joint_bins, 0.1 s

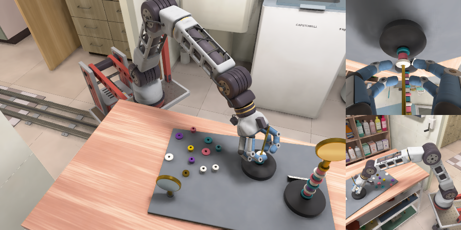R joints 4 25 84 1 32 -91, 1056 -52 933, 62 -4 -78, 6 100 0, 39, tips 18 -28 131, 18 27 132, -18 19 129, -18 -19 129. Torso joints 166. Base. Camera 1261 -529 1607, -57 41 -71, 64 76 -7

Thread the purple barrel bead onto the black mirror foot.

128 127 129 128 128 128 83 128 129 127 128 127 127 128 128 128 128 128 128 128 128 128 128
